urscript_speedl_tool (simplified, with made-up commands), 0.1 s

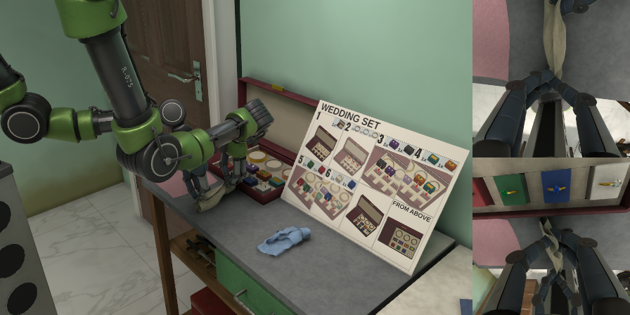R -42 663 1093, -14 99 -3, 64 7 -77, 0, tips 0 -5 147, 12 6 148, -12 6 147. L -126 660 1023, 5 99 13, 63 7 -77, 0, tips 0 5 147, 12 -6 148, -12 -7 148. Camera 1514, -2 47 88, 100 4 0

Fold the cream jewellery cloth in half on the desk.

right: speedl(in_tool([0.003, 0.053, 0.022, 0.13, 0.01, -0.07]), a=5)
right: rq_move(255)
right: set_thumb([0.000, 0.000, 0.000])
right: set_index([0.000, 0.000, 0.000])
right: set_middle([0.000, 0.000, 0.000])
left: speedl(in_tool([-0.004, 0.056, 0.025, 0.15, 0.02, -0.06]), a=5)
left: rq_move(255)
left: set_thumb([0.000, 0.000, 0.000])
left: set_index([0.000, 0.000, 0.000])
left: set_middle([0.000, 0.000, 0.000])
